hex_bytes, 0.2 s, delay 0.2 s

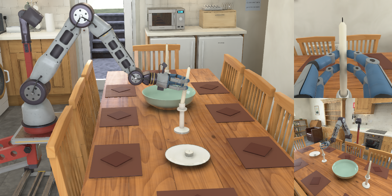R 183 483 1643, 98 18 7, 7 2 -100, 10, tips 18 -13 146, 18 14 146, -18 14 146, -18 -14 146. Base. Camera 741, -1 32 95, 100 2 0

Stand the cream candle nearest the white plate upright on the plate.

8B888F7F77C882B805FFF800800800800800800800800800800800800800800800
